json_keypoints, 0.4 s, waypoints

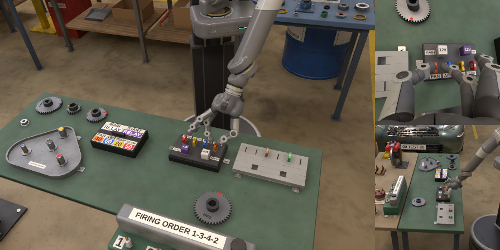R 598 -106 86, 40 -42 -81, -56 -82 15, 10, tips 0 -17 174, 30 95 176, 0 16 177, -30 96 176. Base. Camera 1395 -250 914, -73 4 -68, 12 99 -7
{"arm": {"points": [549.8, -55.7, 184.1, 606.2, -94.0, 84.2, 589.8, -118.1, 88.5], "thumb": [0.0, -16.8, 173.8], "index": [30.3, 94.9, 176.0], "middle": [0.0, 16.0, 177.1], "ring": [-30.3, 95.5, 175.8]}, "base": [0.0, 0.0, 0.000]}

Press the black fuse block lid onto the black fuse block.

{"arm": {"points": [537.3, -129.9, 211.1, 596.3, -163.9, 106.1, 542.5, -209.9, 114.9], "thumb": [0.0, -41.2, 175.8], "index": [30.3, 119.9, 161.0], "middle": [0.0, 38.8, 177.9], "ring": [-30.3, 117.5, 162.2]}}
